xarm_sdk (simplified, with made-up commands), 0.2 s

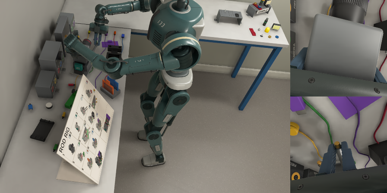R 423 -282 50, 15 42 -90, -94 34 0, 13. L 517 -107 102, -15 -43 -89, -94 33 0, 82. Base. Camera 402 1108 1226, -15 -62 -77, -99 12 10
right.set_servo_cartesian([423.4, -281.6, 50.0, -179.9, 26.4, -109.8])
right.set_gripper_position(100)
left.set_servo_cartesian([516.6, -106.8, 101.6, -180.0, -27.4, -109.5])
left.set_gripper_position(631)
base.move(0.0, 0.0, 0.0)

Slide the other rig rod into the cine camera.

right.set_servo_cartesian([424.5, -282.8, 50.5, -179.9, 27.4, -109.8])
right.set_gripper_position(0)
left.set_servo_cartesian([515.1, -109.4, 95.7, -180.1, -26.5, -109.1])
left.set_gripper_position(531)
base.move(0.1, 0.1, 0.0)
